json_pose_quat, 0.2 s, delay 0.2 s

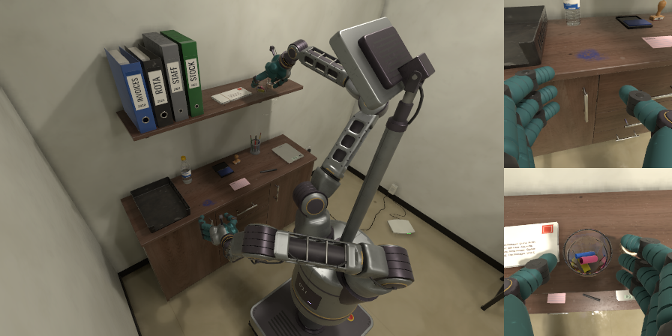R -235 -895 655, -2 -72 -70, -100 4 0, 113, tips 0 -72 232, 37 69 235, 0 69 235, -37 69 235. L 302 -628 17, -18 -92 -36, -98 19 -1, 114, tips 0 72 232, 37 -70 235, 0 -70 235, -37 -69 235. Camera 723 282 1263, -46 -61 -65, -81 58 2
{"right": {"position": [-0.235, -0.895, 0.655], "rotation": [0.279, 0.638, -0.665, 0.271], "gripper": 0.113, "thumb": [0.000, -0.072, 0.232], "index": [0.037, 0.069, 0.235], "middle": [0.000, 0.069, 0.235], "ring": [-0.037, 0.069, 0.235]}, "left": {"position": [0.302, -0.628, 0.017], "rotation": [0.435, 0.522, -0.638, 0.362], "gripper": 0.114, "thumb": [0.000, 0.072, 0.232], "index": [0.037, -0.070, 0.235], "middle": [0.000, -0.070, 0.235], "ring": [-0.037, -0.069, 0.235]}}

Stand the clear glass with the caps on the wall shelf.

{"right": {"position": [-0.232, -0.844, 0.706], "rotation": [0.277, 0.639, -0.665, 0.271], "gripper": 0.114, "thumb": [0.000, -0.073, 0.232], "index": [0.037, 0.070, 0.235], "middle": [0.000, 0.070, 0.235]}, "left": {"position": [0.302, -0.627, 0.018], "gripper": 0.115, "middle": [0.000, -0.071, 0.234], "ring": [-0.037, -0.070, 0.235]}}
